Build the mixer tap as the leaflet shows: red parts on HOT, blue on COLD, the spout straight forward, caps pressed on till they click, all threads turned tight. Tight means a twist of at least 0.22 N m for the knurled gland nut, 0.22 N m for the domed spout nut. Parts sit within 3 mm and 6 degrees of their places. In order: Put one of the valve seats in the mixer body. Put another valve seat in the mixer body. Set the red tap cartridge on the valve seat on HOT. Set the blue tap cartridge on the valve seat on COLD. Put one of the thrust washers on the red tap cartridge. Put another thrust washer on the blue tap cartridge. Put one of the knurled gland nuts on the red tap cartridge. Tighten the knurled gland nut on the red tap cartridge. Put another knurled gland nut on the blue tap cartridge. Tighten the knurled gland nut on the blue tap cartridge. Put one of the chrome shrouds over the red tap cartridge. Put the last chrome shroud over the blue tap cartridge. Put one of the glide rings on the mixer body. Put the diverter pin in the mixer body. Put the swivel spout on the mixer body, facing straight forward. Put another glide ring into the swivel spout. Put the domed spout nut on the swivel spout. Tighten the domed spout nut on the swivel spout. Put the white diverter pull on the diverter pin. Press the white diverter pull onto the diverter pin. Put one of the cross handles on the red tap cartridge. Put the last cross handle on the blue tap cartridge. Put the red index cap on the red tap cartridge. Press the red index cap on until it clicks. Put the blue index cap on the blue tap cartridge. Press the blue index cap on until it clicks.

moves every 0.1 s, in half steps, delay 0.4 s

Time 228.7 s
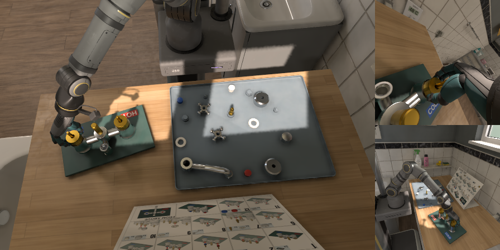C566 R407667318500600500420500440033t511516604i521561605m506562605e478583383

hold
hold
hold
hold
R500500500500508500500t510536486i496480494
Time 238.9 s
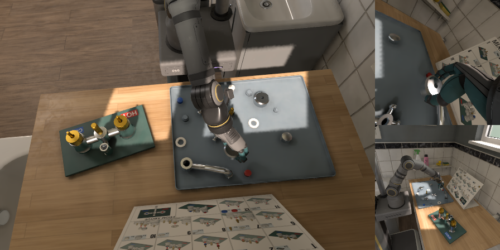C566 R523666308501600500560499420045t513512604i521569605m505569605e489577391

R379468534500546500500
R379468534500546500500
R378468532500544500500
R378468532502544500500
R380470532502544500500
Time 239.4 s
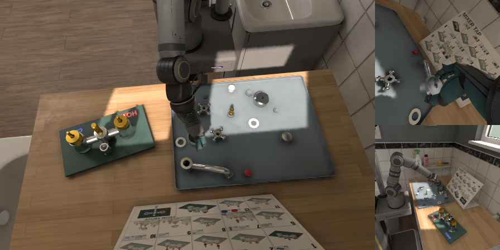C566 R496659316500600500529500404045t513512604i521569605m505569605e489571406

R379470534502546500500
R378468534502546502500
R380468532502544502500
R384472531500542502500
R395480528500538500500t503521496i498489499
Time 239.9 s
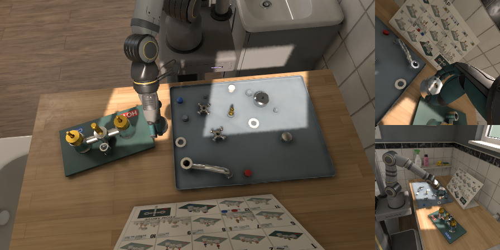C566 R469652324501600500495500400045t513512604i521569605m505568605e491569415

R424500520500530500500
R456520513502520500500
R483522504
R494512501500504502500
hold
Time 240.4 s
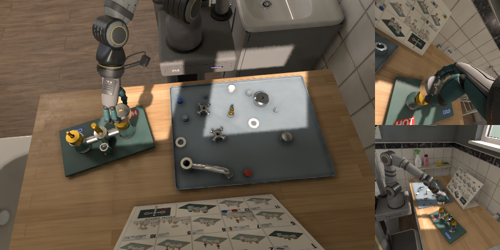C566 R445647331501600500464500407045t514512604i520569605m505568605e490569417

hold
hold
hold
hold
R500500498
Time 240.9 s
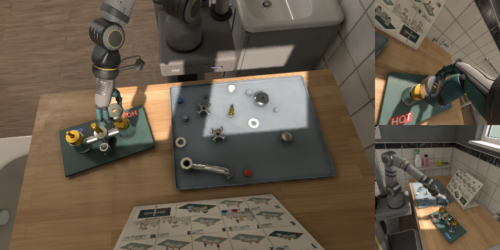C566 R443650331500600500460500408045t514511604i520569605m505568605e489569416

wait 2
R498502498
R499504496t500521496
R499508494
R499510496
R500512498
R500512500
R500512500
R498512498
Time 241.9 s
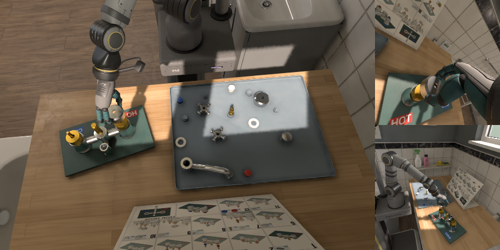C566 R443651330500600500460500408045t513512604i520569605m505568605e488569415

R498514498
R500514498
R500512500
R500512500
R500512500
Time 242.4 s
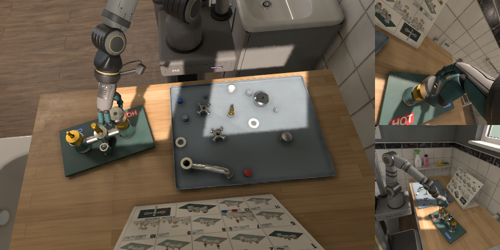C566 R442654330500600500460500408045t513512604i520569605m505568605e487570413

R500514500
R500512498
R498512498
R498512498
R500512500
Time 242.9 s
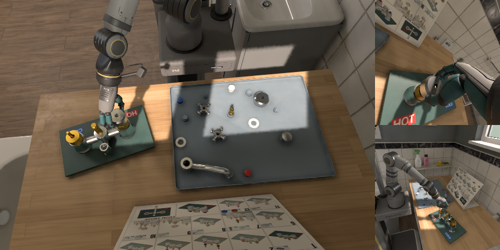C566 R443657331500600500460500408045t513512604i520569605m505568605e487570412

R500512500
R500512500
R498514500
R500514500
R500514498
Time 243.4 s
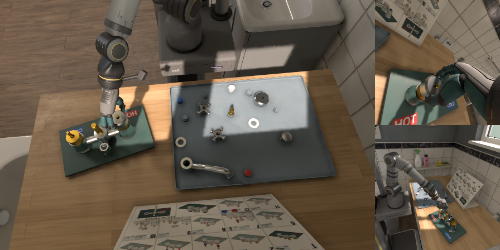C566 R443660331500600500460500408045t513512604i520569605m505568605e486570411

R500512498
R500512500
R500512500
R500512500
R498508498
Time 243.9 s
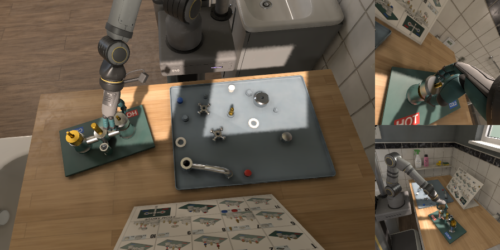C566 R443663330500600500460500408045t513512604i520569605m505568605e484571409

R498506498
R500504498
R500506500
R500508500
R500508500
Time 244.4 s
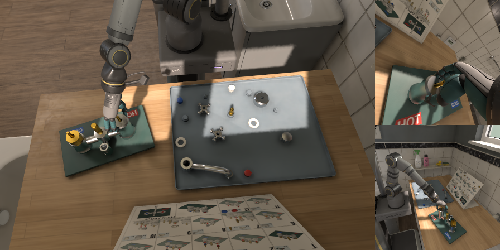C566 R442665330500600500460500408045t513512604i520569605m505568605e483571408

R500500498
hold
hold
hold
hold
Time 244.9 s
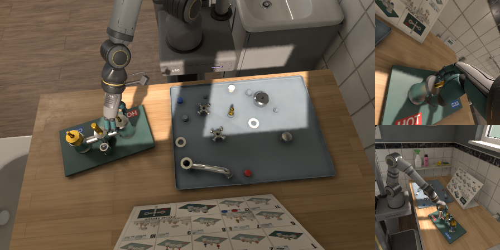C566 R442665331500600500460500408045t513512604i520569605m505568605e483571408

hold
R500500500t501511499i499494500m501495500
Rt500499500i500499500m500499500
Ri500501500m500501500
Rt500499500i500502500m500501500
Rt500499500i500502500m500502500
Rt500498500i500503500m500503500
Rt500493500i500505500m500506500
Rt500494500i500503500m500505500
Rt500496500m500502500
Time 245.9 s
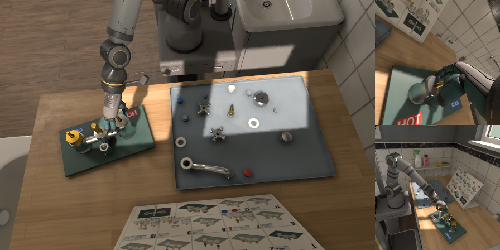C566 R443665331500600500460500408050t512509604i520571606m505571606e483571408

R500496498500502500500
R505480497
R514462493
R547460484500502500500
R582472473500504500500
R611492464500506500500
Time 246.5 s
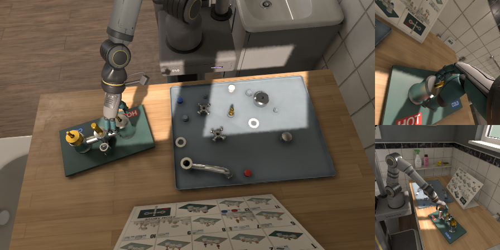C566 R443665331500600500460500409059t512503604i520575606m505575606e484571409

R620504457500506500500
R625512456500506500500
R626514459500506500500
R629516464500508500500
R630516470
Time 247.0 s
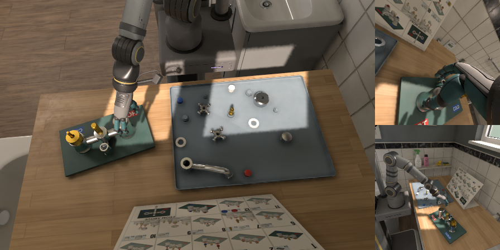C566 R458659326500600500457500410059t512503604i520575606m505575606e490570412

R633518483498506498500
R632516495498506498500
R630516513498508498500
R629516527500506500500
R626516543500506500500
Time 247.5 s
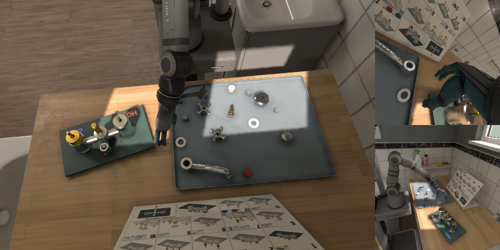C566 R487663317499600501453500412059t512503604i520575606m505575606e493571405

R619516556500506500500
R612516568500506498500
R606514577500506498500
R602514585500506500500
R601514588502506500500
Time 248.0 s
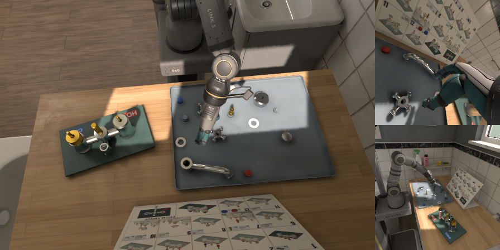C566 R516667322500600500449500414059t512503604i520575606m505575606e500572402

R599514588502506500500
R599514588
R594514585500506498500
R587514579
R564520560500504500500
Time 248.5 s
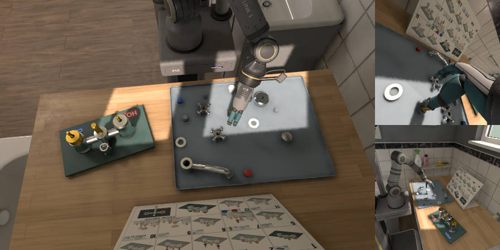C566 R540670340500600500445500417059t512503604i520575606m505575606e506573402

R541526536
R517522516
hold
hold
hold
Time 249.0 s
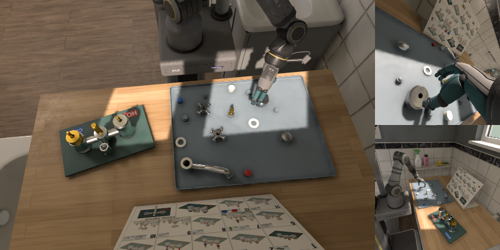C566 R559674357500600499442499419059t512503604i520575606m505575606e516577399

R498498498
R498500498
R498512498
R498526498
R498536498
R498536498e513516478
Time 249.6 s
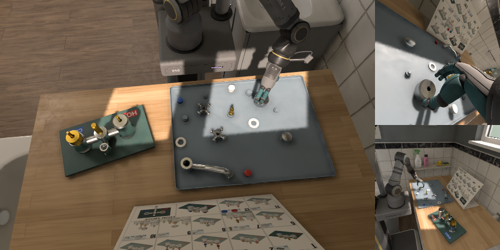C566 R561676358500600500442500419059t512503604i520575606m505575606e517578399

R498524500
hold
R498502500
Rt500503500i500499500m500497500
Rt500505500i500496500m500495500
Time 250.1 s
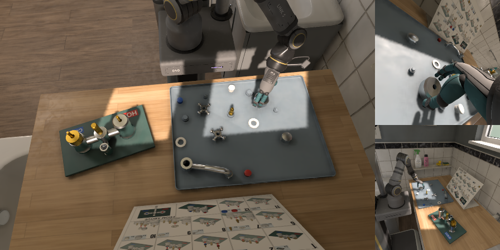C566 R561682358500600500442500419059t512503604i520575606m505575606e519581395

Rt500505500
Rt500505500i500496500m500495500
Rt500505500i500496500m500495500
Rt500505500i500496500m500495500
Rt500499500i500496500m500500499
Rt500503500i500499500m500498499
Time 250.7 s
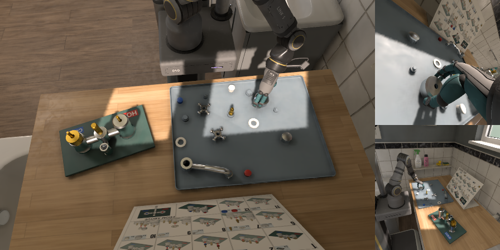C566 R561683358500600500442500419050t513508604i520571606m505570606e520581395

Rt501512499i500496499m500494498
Rt501521497i499493499m500490498
Rt501522496i499491499m500490498
Rt501522496i499490499m500488498
Ri499489499
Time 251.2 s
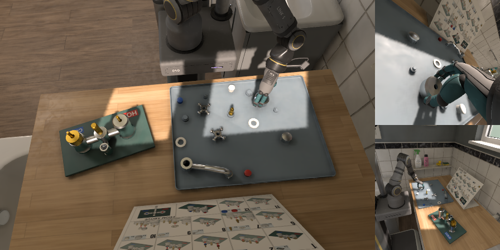C566 R561683358500600500442500419047t513509605i520568606m505568605e520581395

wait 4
R496498499
hold
hold
hold
R498478500
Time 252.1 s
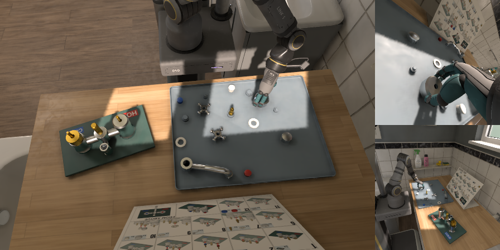C566 R561683358500600500442500419045t513510604i520568605m505568605e520581395

R493454496
R474428486500502498500
R449420472
R420432455502504500500
R398454444
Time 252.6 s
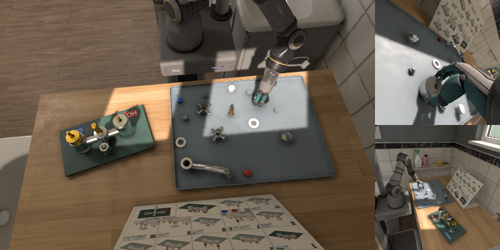C566 R560679358500600500442500419045t513510604i520568605m505568605e518579397

R387472438
R381480436500502500500
R381482436
R381482436500504500500
R381482436
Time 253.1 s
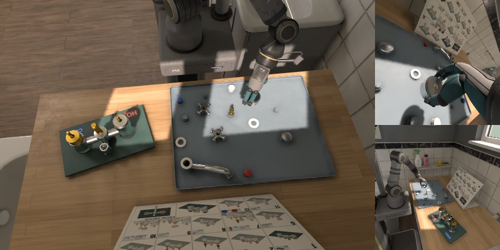C566 R543667348500600501440501420045t513510604i520568605m505568605e505572406

R381480436
R381480438498502502500
R380480440
R377480446500502502500
R376480449500504500500
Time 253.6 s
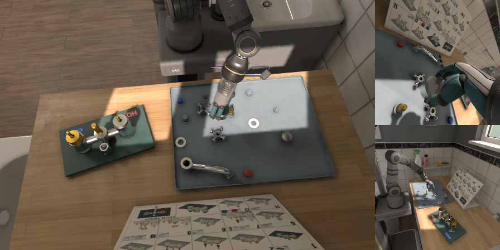C566 R519663336501600501439501421045t513510604i520568605m505568605e499570411

R372480457
R372480461
R370480469500502502500
R369480472
R369478481498504502500
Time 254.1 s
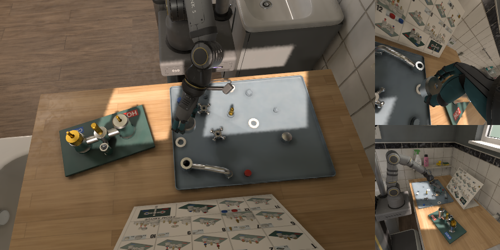C566 R489658323501600501437501422045t513510604i520568605m505568605e494570411

R368478487
R366478492
R366478496500502500500
R367478501
R366478503500502500500
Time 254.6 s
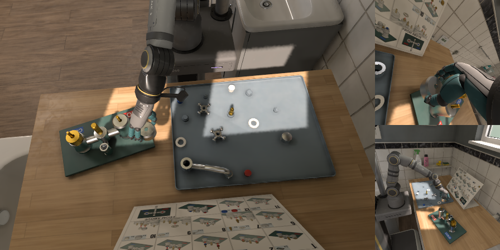C566 R460654317500600500436500423045t513510604i520568605m505568605e490571407

R368478505
R368478505500502502500
R374480506500502502500
R384488505
R415506503500502500500
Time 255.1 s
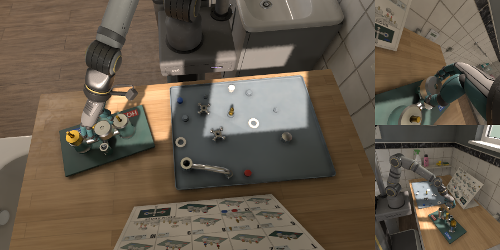C566 R430649318501600500435501424045t513510604i520568605m505568605e482573402

R449522501
R479522501
R494512501
hold
hold
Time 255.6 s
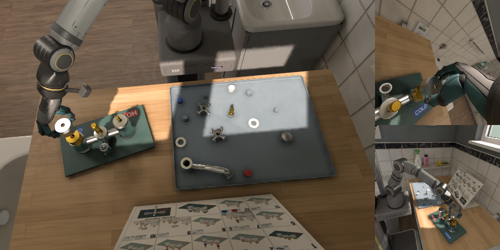C566 R408648319501600501434501425045t513510604i520568605m505568605e472578396

hold
R500500500
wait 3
R502502498
R503504495
R503508495
R501510496
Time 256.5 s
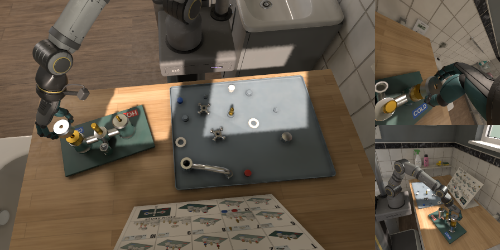C566 R407650319500600500433500425045t513510604i520568605m505568605e471578396

R500512498
R500514500
R500514500
R500514500
R500514500
